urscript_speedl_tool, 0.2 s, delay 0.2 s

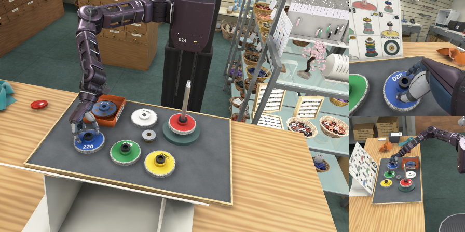R -228 622 572, 35 86 -38, -74 0 -67, 32, tips 12 9 105, 12 70 105, 6 36 62, -9 35 54, -18 33 48. Base. Camera 661, 6 66 75, 100 -10 0

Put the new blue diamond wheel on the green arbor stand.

speedl(in_tool([-0.011, 0.002, 0.016, 0.00, 0.00, 0.00]), a=5)
rq_move(168)
set_thumb([0.003, 0.024, -0.003])
set_index([0.002, -0.025, -0.002])
set_middle([0.000, 0.000, 0.000])
set_ring([0.000, 0.000, 0.000])
set_little([0.000, 0.000, 0.000])
set_base([0.000, 0.000, 0.00])
